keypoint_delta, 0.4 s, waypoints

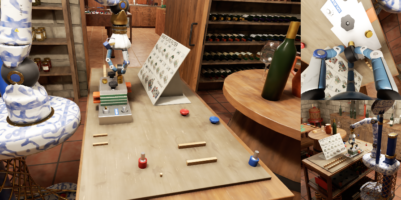R -118 289 860, -1 100 0, -59 -1 81, 36, tips 0 -27 147, 16 10 146, -27 16 147. Base. Camera 479, 2 45 89, 100 -4 0

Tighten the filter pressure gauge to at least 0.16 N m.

R500500500458500517539501482t500514494i483490491m518490492 B500500500
